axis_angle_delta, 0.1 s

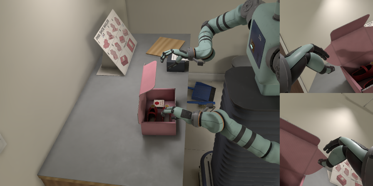R 452 -86 234, 74 28 -61, 66 -16 73, 31, tips 13 17 104, 18 61 105, 3 62 105. L 434 217 179, 60 -42 -69, -77 -5 -64, 32, tips 13 -17 105, 17 -61 106, 4 -62 105. Base. Camera 419 962 937, 13 -75 -64, -99 -10 -8

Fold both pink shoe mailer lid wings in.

right position: 0.7 -2.0 -0.6; rotation: 0.70 0.72 0.00 8.5; gripper: 3.2; thumb: 0.0 0.0 0.0; middle: 0.0 0.0 0.0
left position: 1.2 1.5 1.0; rotation: -0.66 0.66 0.36 9.1; gripper: 3.2; thumb: 0.0 0.0 0.0; index: 0.0 0.0 0.0; middle: 0.0 0.0 0.0
